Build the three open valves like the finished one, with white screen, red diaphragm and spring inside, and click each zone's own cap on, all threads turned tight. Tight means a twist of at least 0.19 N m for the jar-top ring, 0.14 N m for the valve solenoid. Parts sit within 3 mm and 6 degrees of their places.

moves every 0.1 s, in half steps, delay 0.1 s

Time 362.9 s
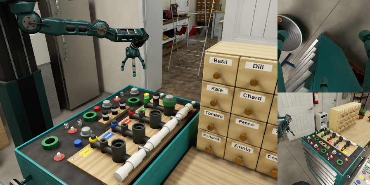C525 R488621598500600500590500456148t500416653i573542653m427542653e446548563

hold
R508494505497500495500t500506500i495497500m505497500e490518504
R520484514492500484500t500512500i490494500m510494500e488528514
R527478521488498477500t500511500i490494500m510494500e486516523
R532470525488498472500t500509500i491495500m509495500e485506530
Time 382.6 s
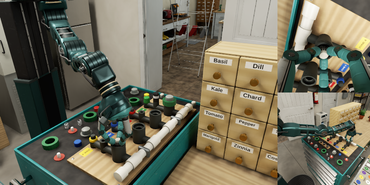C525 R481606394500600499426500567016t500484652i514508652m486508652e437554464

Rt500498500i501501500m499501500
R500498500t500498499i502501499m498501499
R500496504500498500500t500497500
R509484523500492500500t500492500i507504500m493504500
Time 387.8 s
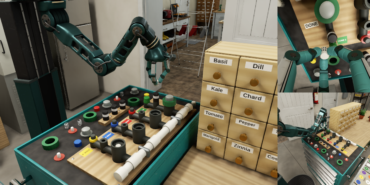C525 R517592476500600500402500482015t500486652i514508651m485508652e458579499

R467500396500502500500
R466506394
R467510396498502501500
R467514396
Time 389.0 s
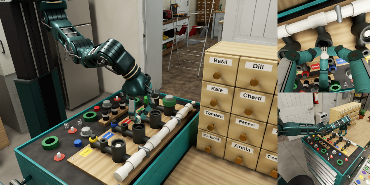C525 R497600416500600501401500486015t500486652i514508651m485508652e444554468

R501500502
hold
hold
R500512500
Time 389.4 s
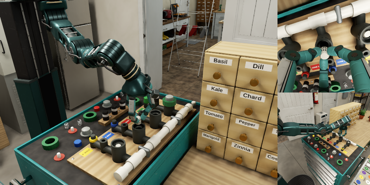C525 R498600416501600500401500486015t500486652i514508651m485508652e444554468

R501524502
R501528502
R501522502
R500514500
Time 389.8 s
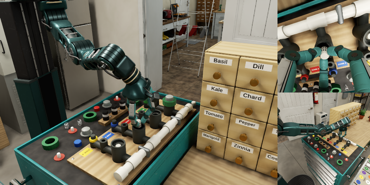C525 R498604417500600500401500486015t500486652i514508651m485508652e443555468

hold
hold
hold
R500500500500502500500t500506497i492496496m508496496
R500500500500504500500t500499500i499500500m501500500
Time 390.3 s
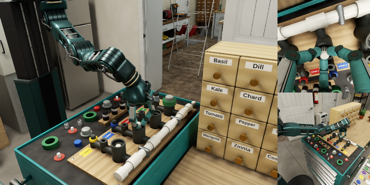C525 R498606417500600500401500486015t500486652i514508651m485508652e443556469

Ri501500500m499500500
Rt500499500i501501500m499501500
R501498502t500498500i502501500m498501500
R502496503t500497500m498501500
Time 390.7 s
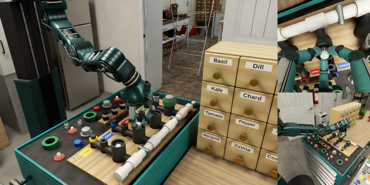C525 R498606416501600500401501488019t500484652i516509652m484509652e443557469

R515484517497494495500t500491500i507504500m493504500
R531472535494488490500i506503500m495503500
R551470556490486487500t500494500
R563472569490484487500t500497500m498501500
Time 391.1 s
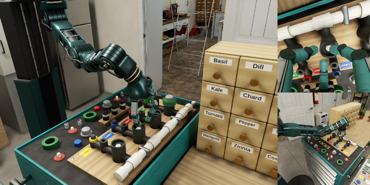C525 R501603420504600498401504483032t500476652i521512652m479512652e444561471

R569478575491484489500
R571480574494486490500
R570482572495486491500
R570482572493486493500
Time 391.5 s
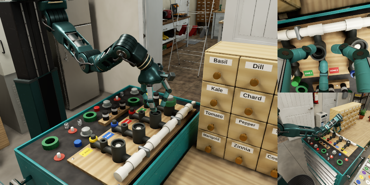C525 R515598435513599492405511472036t500474652i523513652m477513652e450568480

R571484574493486493500
R569486575496486493500
R571486574498486497500
R570486572496486498500
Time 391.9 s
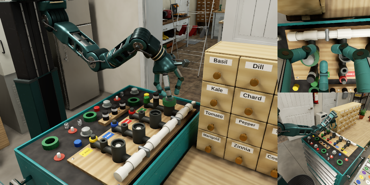C525 R531594451520597489409514462036t500474652i523513652m477513652e457569488

R570488572497484499500
R570490572499484498500
R573488573500486500500
R570492572500486500500
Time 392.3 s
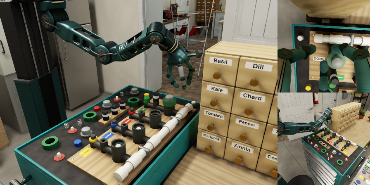C525 R546592466521597490414514451036t500473652i523513652m477513652e466563495

R563496565501486502500
R551500553501486502500
R529500529
hold
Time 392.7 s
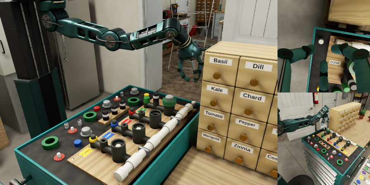C525 R559591480521598492419513443036t500473652i523513652m477513652e474548502

R500500500
hold
R500502500
R500510500500498500500e499508498
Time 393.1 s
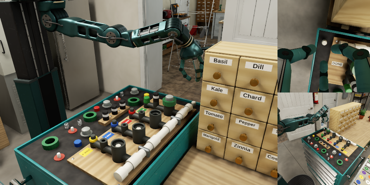C525 R561591481521597492419513442036t500473652i523513652m477513652e475547502

R500524500e499522498
R499538498e499538498
R499548498e500546500
R500554500e498548501
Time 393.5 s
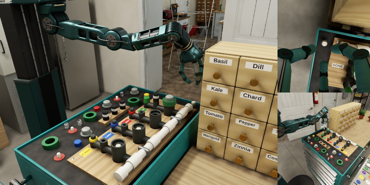C525 R561596482521597493420513441036t500473652i523513652m477513652e475551502

R501548502e500544500
R501542502e500542500
R500542500e500544500
R499542498e500544500
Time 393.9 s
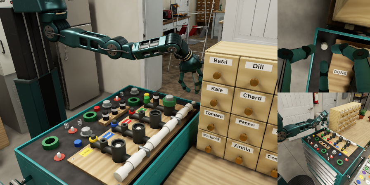C525 R561606482521597493420513441036t500473652i523513652m477513652e474561502

R499542498e500544500
R500532500e500540500
R500518500e500524500
hold
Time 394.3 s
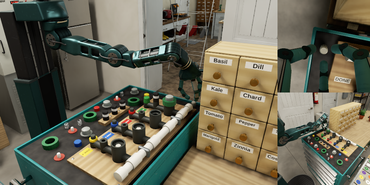C525 R560615481521597493420513441036t500473652i523513652m477513652e474570502

hold
hold
hold
R500504500
